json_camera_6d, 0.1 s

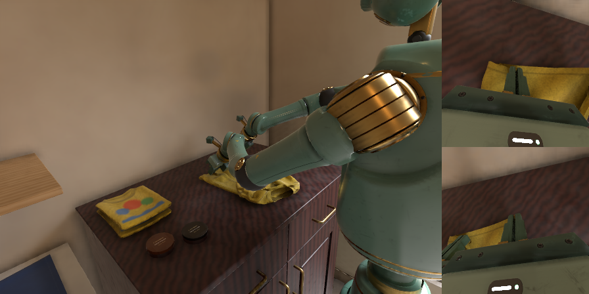R 54 15 1168, -47 53 71, 68 -29 67, 3. L -38 103 1069, -41 56 72, 72 -29 63, 3. Base. Camera 487, -6 -94 -35
{"right": {"position": [0.054, 0.015, 1.168], "rotation": [-0.564, -0.795, 0.225, 0.682, -0.294, 0.670], "gripper": 0.003}, "left": {"position": [-0.038, 0.103, 1.069], "rotation": [-0.557, -0.780, 0.284, 0.721, -0.286, 0.631], "gripper": 0.003}, "base": [0.000, 0.000, 0.000]}

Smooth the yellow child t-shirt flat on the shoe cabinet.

{"right": {"position": [0.055, 0.015, 1.167], "rotation": [-0.564, -0.795, 0.225, 0.682, -0.295, 0.669], "gripper": 0.005}, "left": {"position": [-0.041, 0.096, 1.065], "rotation": [-0.557, -0.781, 0.283, 0.721, -0.286, 0.631], "gripper": 0.005}, "base": [0.000, 0.000, 0.000]}
